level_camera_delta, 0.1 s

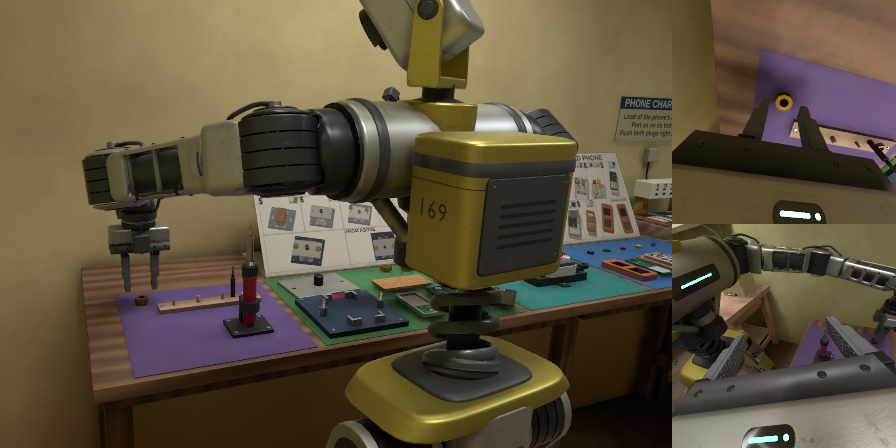R 52 126 1027, -59 23 -78, -81 -8 59, 110. L -376 408 1070, 0 100 0, 90 0 43, 40. Base. Camera 452, 1 24 97, 100 -5 0

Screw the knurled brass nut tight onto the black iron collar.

L500516500 B500500500
